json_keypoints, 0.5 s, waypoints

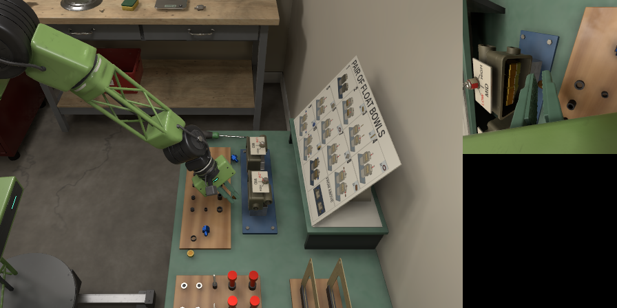R 928 -42 966, 55 -22 -81, -82 -35 -46, 10. Base. Camera 840 -658 1866, 8 66 -75, 99 -11 1
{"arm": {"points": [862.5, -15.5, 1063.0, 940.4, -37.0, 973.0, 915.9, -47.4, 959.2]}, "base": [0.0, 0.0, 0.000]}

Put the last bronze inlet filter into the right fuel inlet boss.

{"arm": {"points": [870.2, -152.4, 1067.1, 957.8, -119.2, 990.9, 938.0, -120.8, 972.3]}, "base": [-0.1, -0.2, 0.000]}
